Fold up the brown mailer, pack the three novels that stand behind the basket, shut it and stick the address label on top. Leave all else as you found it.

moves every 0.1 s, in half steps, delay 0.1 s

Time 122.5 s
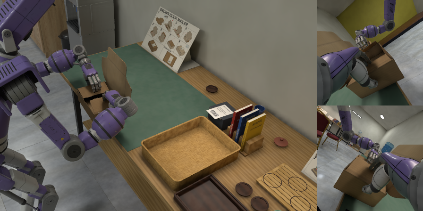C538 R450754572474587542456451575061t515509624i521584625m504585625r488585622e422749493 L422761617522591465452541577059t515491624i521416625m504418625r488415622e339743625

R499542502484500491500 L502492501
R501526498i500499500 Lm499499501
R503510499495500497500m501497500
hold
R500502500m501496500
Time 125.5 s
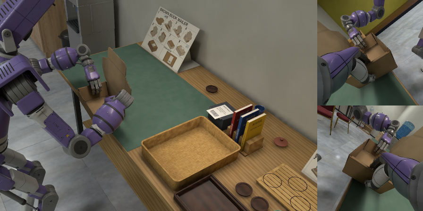C538 R451767572490598517450480585033t516528623i521575626m504576625r488576622e427745492 L422767621510598482451520584025t515471623i521432625m504430625r488431621e342739629

R507508490526500515500t500504499i499494499m500497499r500499500 L495506511476500486500t501493499i500509498m500504499r500502500
R506506492520500514500t500504499i499493499r500498500 L497504508481500489500t501494499i500510498m500504499r500501500
R505504493513500509500t500505499i500492499m500496499 L497504508486500493500t500493498i499511497m500505499r500501500
R503502495508500506500t500505499i500492499r500498500 L497504505491500496500t500492498i499512497r500502500
Rt500506499i500491499m500496500r500498499 Lt501491497i499513496m500505498
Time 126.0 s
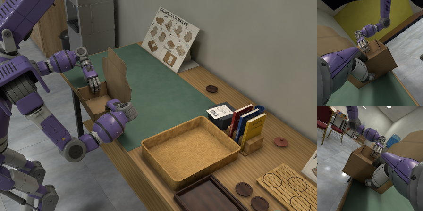C538 R452768571479592534454460579026t516532623i521573625m504574625r488574622e423747489 L422767622520591465454541579018t515466623i521434625m504433625r488432621e340741627

R501500498500500500500t500506499i500491499m500496500r500498499 Li500514496m500506498r500503499
R500500500495500497500t501507498i500491498m500496499r500498500 L499502502505500503500t501490497i500515496r500503499
R499498502487500491500t501508498i500490498m500495499 L501500498514500507500t501489497i500515495m500506498r500503499
R497498505476500486500t501509497i500490497 L502500497524500514500t501487496i499515495
R497498505473500483500t501510497i500490498r500498500 L502500497529500518500
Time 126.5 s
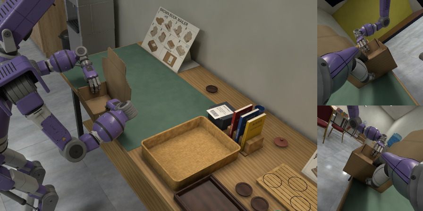C538 R452768571483594530453465581019t516535622i521569625m504570624r488571621e424747489 L422767622518594470453535581017t515467623i521435625m504434625r487433621e340741627

R497498505473500483500t501512496i499489497m500496499 L502502497529498518500t502483495i499516495m500506499
R498500503476500486500t501514495i499489497r500497499 L502502497526498515500t502482494m500506499
R498502503481500489500t501515495i499488497m500496500 L501504498519500511500t502480493i499516495
Rt502516494i500488497r500498500 L499506502512500508500t502478492r500502500
Rt502517494i500487497 Lt502477491
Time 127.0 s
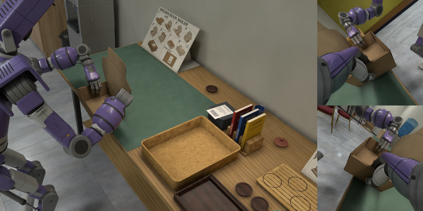C538 R452767571494599510450488586017t515535623i521567625m504568624r488568621e428744491 L422767622507599489450513586017t515468624i520437625m504436624r487435621e342739629

R503504499498500499500t502519493i500487497m500495499r500498500 L499506504503500502500t503476490i500517494m500505498
Rt502520492i499486497r500497499
Rt502521491i499485496 Lt503474489i500518494r501503500
R500504500500500500500 L499506504502500501500
R502504501507500505500t502523490i500484495m500494498 L501504503494500498500t503473488i499519493m501506498r500503499
R502502501513502509500t503524489 L502504504487500494500t503472487i499520492r500504499
R502500501518502512500t503526488i500482495m500493498 L504502505482502490500t503471487m500507498
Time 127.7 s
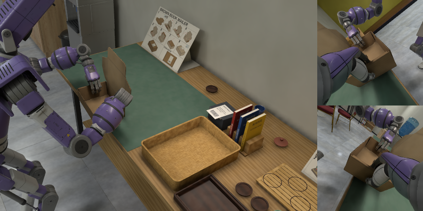C538 R452767571493599511450487585017t516535623i521567625m504567625r488567621e428744491 L422767622507599488450514586016t515467624i521437625m504436624r488436621e342739629

R502500501521502512500t503527488m500492498 L504502505481502489500t503470486i499520492
R501502498523500513500t503528487i499481494r500497500 L502502504479500488500t504469486i499521492r500505499
R502504497524500511500 L499504504477500487500t504468485r500505498
R502504494521500512500t503529486i498480493m501492497r500496499 L498506503481500489500t505468485i500522491m501508497r501506498
R502504497516500509500 L498506503486500493500t505468484i500523490m501509496r501507497
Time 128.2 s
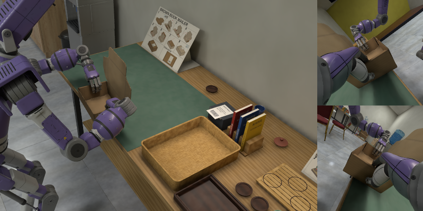C538 R452767571484594529453467582015t516537623i522567626m504567625r488567621e425746489 L422767623517594471453534582015t515466623i520437625m504436625r487435622e341740628

R501502498510500507500t504529486i499478492m501490496r500494498 L499504502492500494500
R500502500 L500504500495500497500i501524489m500509496
Rt504528485i500478491
R498500503498500499500t504529484m500491496r501495499 L502502497503500502500
R497500505488500492500 L503500495513498509500
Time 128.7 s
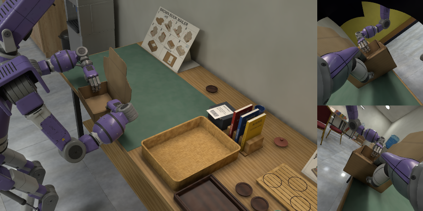C538 R452768570480591535455459579010t516540622i521564625m505565624r487566621e423747489 L422767624520591464455541579009t514463622i517440624m504439623r488438620e341741627

R496498509477500487500t504529484i498481493m500493498 L507498490523500513500t505470485i503519492m501506498r500502500
R495496511473500483500r500497500 L505498489527500517500
R493496510473500483500 L505498489527500517500
R494498508476500486500t505531483 L505500489524500514500
R495500507481500489500 L506500492519500511500
